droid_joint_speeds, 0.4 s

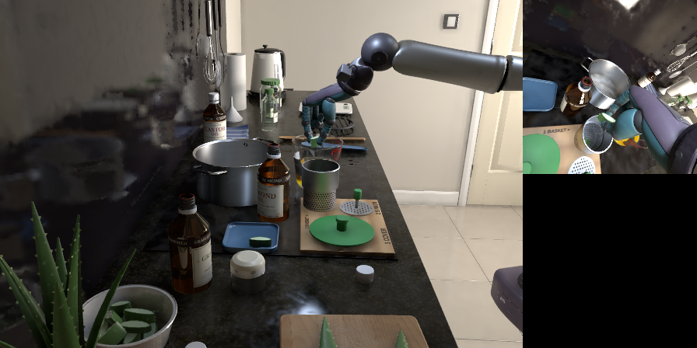R joints 26 12 1 69 -13 61 25, 545 -250 182, 9 -1 -100, 68 -73 6, 2, tips 15 34 124, 16 57 126, 6 44 69, -10 41 61, -21 40 55. Torso joints 479. Base. Camera 900 782 520, -20 -91 -37, -98 22 0

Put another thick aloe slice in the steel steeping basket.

[0.00, -0.01, -0.02, 0.09, -0.03, 0.00, -0.02, 1.00, 0.000, 0.000, 0.000, 0.000, 0.000, 0.000, 0.000, 0.000, 0.000, 0.000, 0.000, 0.000, 0.000, 0.000, 0.000, 0.000, 0.000, 0.000, 0.000]
